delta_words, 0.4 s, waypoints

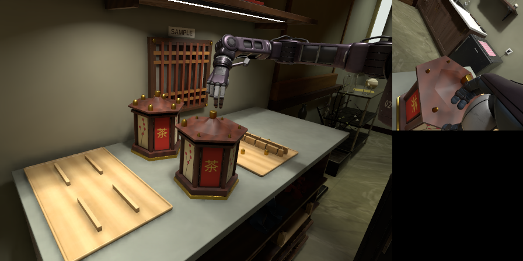R 91 197 746, 0 100 0, -26 0 -96, 31, tips 13 18 105, 20 61 105, 5 61 106, -8 34 56, -17 33 50. Base. Camera 446, 2 37 93, 100 -6 0

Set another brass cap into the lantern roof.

R right 128 down 81 away 66 ccw 22 close 1t500500500i500500500m500500500r500500500l500500500 B500500500
